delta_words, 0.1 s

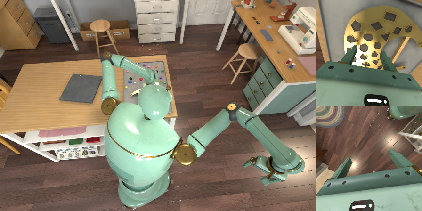R 475 816 156, 0 100 0, -83 0 56, 110. L -42 963 706, 1 100 0, -99 1 -11, 68. Base. Camera 1009, 0 84 54, 100 0 0

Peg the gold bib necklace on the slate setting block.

R right 0 L down 2 near 1 tipaway 0 B500500500
